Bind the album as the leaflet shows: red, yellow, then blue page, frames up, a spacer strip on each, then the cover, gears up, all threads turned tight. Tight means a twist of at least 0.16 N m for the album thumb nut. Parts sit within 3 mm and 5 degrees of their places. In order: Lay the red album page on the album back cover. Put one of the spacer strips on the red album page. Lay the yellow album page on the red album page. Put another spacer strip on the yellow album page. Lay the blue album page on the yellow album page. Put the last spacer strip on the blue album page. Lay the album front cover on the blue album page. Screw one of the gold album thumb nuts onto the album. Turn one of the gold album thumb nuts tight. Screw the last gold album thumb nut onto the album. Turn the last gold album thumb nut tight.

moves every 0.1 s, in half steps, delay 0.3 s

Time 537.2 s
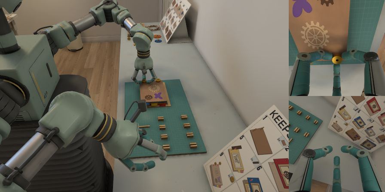C538 R505613332570571505507501400027t500478646i518510646m481511646e424584273 L497649470500600500429500430030t500524633i519488633m481489632e454575525

L498498502500358500500
L498498502500358500500
L498498502500358500500
L498498502500358500500
L498498502500358500500
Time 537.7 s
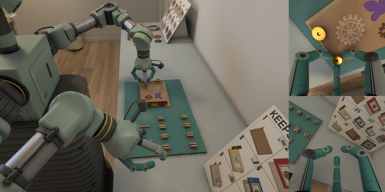C538 R505613332570571505507501400027t500478646i518510646m481511646e424584273 L498649470500600500531500405031t500524633i521488633m480488632e455580526

L498498502500360500500
L498498500500360500500
L498498500500358500500
L498498500500358498500
L498498502500358500500m500500501e500520502
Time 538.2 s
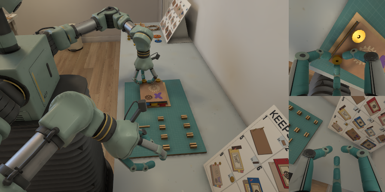C538 R505613332570571505507501400027t500478646i518510646m481511646e424584273 L497649471500600500599500485031t500524633i521488633m480488632e455585527

L498498502500358500500
L498498502500358500500
L498496500500358500500
L498498500500358500500
L498498502500358500500
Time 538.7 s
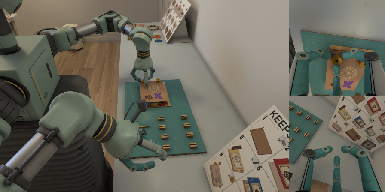C538 R505613332570571505507501400027t500478646i518510646m481511646e424584273 L497649471500600500558500582032t500524633i521488633m480488633e455590527

L498498502500360500500
L498498502500362500500
L498498500500376500500
L498498500500396500500
L498498502500436500500
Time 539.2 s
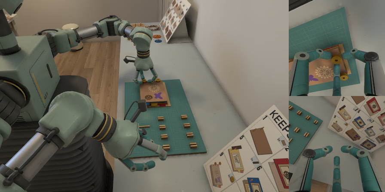C538 R505613332570571505507501400027t500478646i518510646m481511646e424584273 L497649471500600500453500588032t500524633i521488633m480488633e455597527

L498498502500470500500
hold
hold
hold
L498498502498502500500t500495500i495503500m505503500
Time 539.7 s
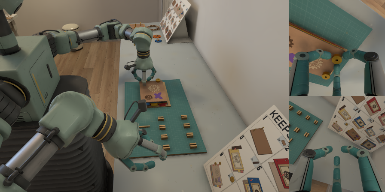C538 R505613332570571505507501400027t500478646i518510646m481511646e424584273 L497649470500600500412500547032t500524633i521488633m480488633e456600526

L498498502498504500500
L498498502500506500500m505503500
L498498502500508498500t500496500i495503500m505503500
L498498502500508498500i499500499m505503499
L498498502500512500500t500498498i495503496m505503496
L498498502500536500500t500495495i489507492m510506492
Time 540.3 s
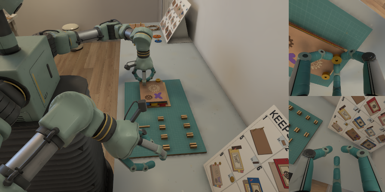C538 R505613332570571505507501400027t500478646i518510646m481511646e424584273 L497649470500600500413500549022t500519633i517490633m484491633e455600526

L498498500500568500500
L498498502500602500500m510504493
L498496502500624500500i491506494m510503494
L498496502500636500500t500494497
L498496502500640500500t500494496i489507492m512504492
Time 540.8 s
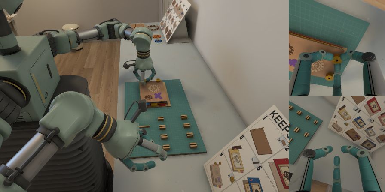C538 R506613332570571505507501400027t500478646i518510646m481511646e424584273 L497649470500600500431500572018t500518631i515491632m485494632e455598527

L498496502500642500500t500493496i488508491m513504491
L498496502500642498500t500492495i487509490m514505490
L498496502500642498500m514505491
L498496502500640500500
L497496504500640500500t500493496
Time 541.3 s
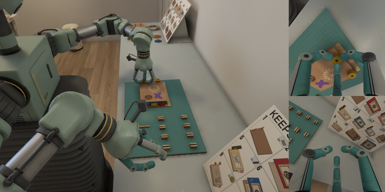C538 R505613332570571505507501400027t500478646i518510646m481511646e424584273 L497649470500600500530500596018t500517631i515491632m486493632e455591527

L499496504500642500500
L499496504498642500500
L499496504500642500500
L499496504498642498500
L502496502500638498500
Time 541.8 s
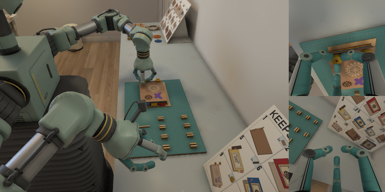C538 R505613332570571505507501400027t500478646i518510646m481511646e424584273 L497649470500600500599500517018t500517631i515491632m486493632e455585526

L502496502500624500500i488509491m515504491
L502496502500606500500
L500496502498590500500
L500496502498578500500
L498496502500572500500
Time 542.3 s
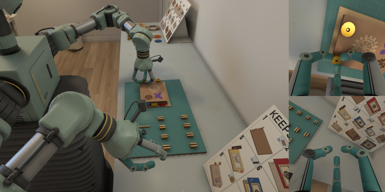C538 R505613332570571505507501400027t500478646i518510646m481511646e424584273 L497649470500600500564500423018t500517631i515491632m486493632e455580526

L498496502500570498500
L498496502500570498500
L498496502500570500500
L498496500500570500500
L498496500500570500500i488510491m515502491
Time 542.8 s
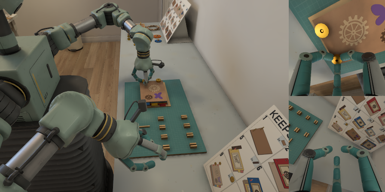C538 R505613332570571505507501400027t500478646i518510646m481511646e424584273 L497649471500600500509500400018t500517631i515491632m486493632e454578525

L498496500500570500500
L498496500500568500500
L498496500500554500500i489512491m516501491
L498496500500538500500
L498496500500528500500
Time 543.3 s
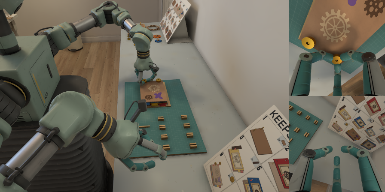C538 R505613333570571505507500400027t500478646i518510646m481511646e424584273 L497649471500600500456500410018t500517631i514490632m485494632e454576525

L498496500500526500500i490514491m516500491
L496496499500524500500
L496496499500524500500t500491495i492513491m513505492
L496496499500524500500
L498496500500524500500
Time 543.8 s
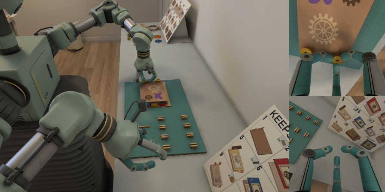C538 R505613332570571505507500400027t500478646i518510646m481511646e424584273 L497649471500600500433500426017t500519632i512490632m488491631e454575525

L498496500500524500500i493514491m512505492
L498496500500524498500
L498496500500526498500
L498496502500526500500
L498496502500524500500
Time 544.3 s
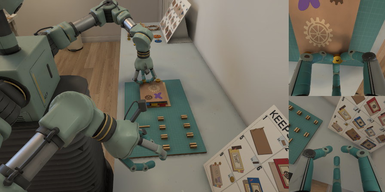C538 R505613332570571505507500400027t500478646i518510646m481511646e424584273 L497649470500600500421500439017t500519632i512490632m488491632e454575524

L498498502500524500500t500491494i494515491m512506492
L496498499500524500500
L498498502500492500500
hold
hold
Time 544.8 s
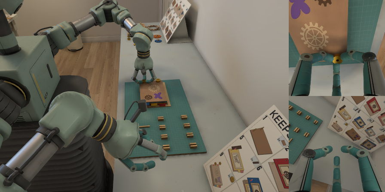C538 R505613332570571505507501400027t500478646i518510646m481511646e424584273 L498649471500600500411500454017t500519632i512490632m487492632e454574524

hold
Li494514492m510505493
Lt500495497i496506496m506503496
L496496499500498500500t500499500i499500500m501500500
L496496499500496500500t500501500i501499500m499499500
L498498500500494500500t500503500i503499500m498499500
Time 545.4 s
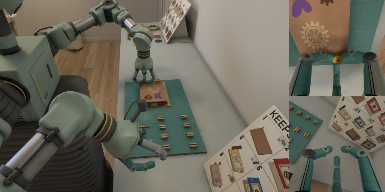C538 R505613332570571505507501400027t500478646i518510646m481511646e424584273 L498649471500600500414500449017t500520632i513492631m488492631e454574524

L498494500500494500500t500504500i504500499m497498499
L498486502t500506500i507498500m493496500
L498474502t500502500m493496500
L498464502
L498460502m498499501
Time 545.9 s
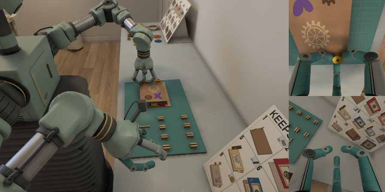C538 R505613332570571505507501400027t500478646i518510646m481511646e424584273 L497649471499600500416499445025t500524632i516490632m484490632e454574524

L498462502m499500501
L498472502i501500500
hold
L498492500
hold
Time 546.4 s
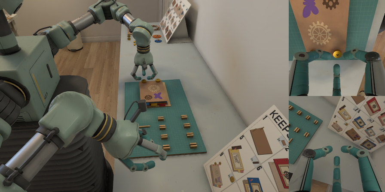C538 R505613332570571505507501400027t500478646i518510646m481511646e424584273 L497642471500600500416500445034t500525632i521487632m478487633e453570524

hold
L498498502
Rt500491500i508505500m492505500 L497494504498498498500t500507502i507496503m493496502
Rt500483500i515509500m485509500 L495488505497496493500t500511507i515492512m485492512
Rt500476500i521512500m479512500 L493480507495494491500t500524514i519489513m481489513
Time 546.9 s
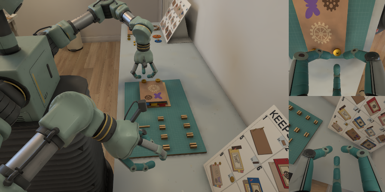C538 R505613332570571505507501400027t500478646i518510646m481511646e424584273 L497640470499600500416500445034t500525632i522487632m478487633e453569524

Rt500474500i524514500m477513500 L490472511494492487500t500525511i522487509m478487509
Rt500474500i524514500m476514500 L490462515490488484500t500528506i523486504m477487504
Rt500476500i524514500m476514500 L487452516489486480500t500525501i522487501m477487501
Rt500474500i524514500m476514500 L485444520487484476500t500522500i522487500m478487500
Rt500483501i516509500 L483436522486480472500
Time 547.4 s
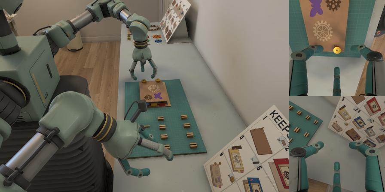C538 R505613332570571505507501400092t500445647i546527647m454526647e424584273 L496636472507600496419504441096t500556647i549472646m451472647e448569529

Rt500492500i509505499m491505499 L478432523482478469500t500507500
Rt500495499 L478428525481476467500t500505500i502499500
L478426525481478467500t500505499
Rt500498500 L480426525483478467500t500502500
Rt500501500 L480428523483478467500
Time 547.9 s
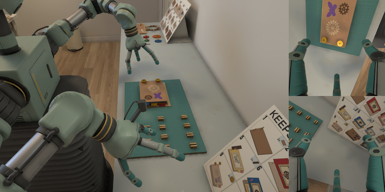C538 R505613332570571505507501400142t500420647i570540647m430540647e424584273 L493622476530595488431512428142t500580647i571459646m429459647e434568540

L480430523482476469500
L481434521484478471500
L483440520486482474500
L485448516487484478500
L488458512491486480500
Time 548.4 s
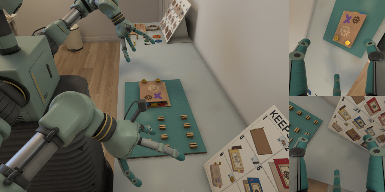C538 R505613332570571505507500400142t500418647i570541647m430540647e424584273 L490606482555582483449517415142t500582647i571459647m429459647e419570549

L491468509492490485500
L493476507494492489500
L495482505
hold
L498496502500500498500
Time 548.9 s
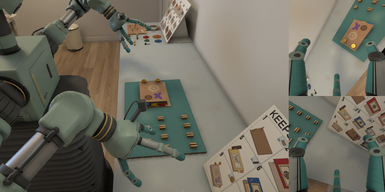C538 R505613332570571505507500400142t500418647i570541647m430540647e424584273 L488597484568572484461517410142t500582647i571459647m429459647e412572552

hold
hold
hold
hold
hold
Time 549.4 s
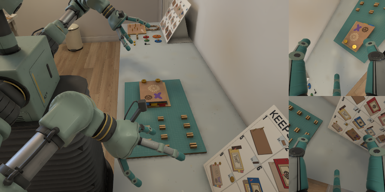C538 R505613333570571505507500400142t500418647i570541647m430540647e424584273 L488596485569570484462517409142t500582647i571459647m429459647e411572552

hold
hold
R498498498
hold
hold
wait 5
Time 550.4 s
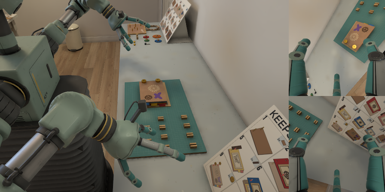C538 R505613332570571505507500400142t500418647i570541647m430540647e424584273 L488596485569570484462517409142t500582647i571459647m429459647e411572552

hold
hold
hold
hold
hold
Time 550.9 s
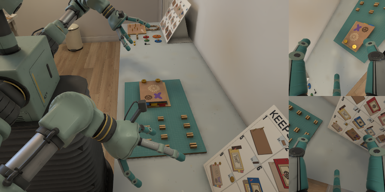C538 R505613332570571505507500400142t500418647i570541647m430540647e424584273 L488596485569570484462517409142t500582647i571459647m429459647e411572552

done
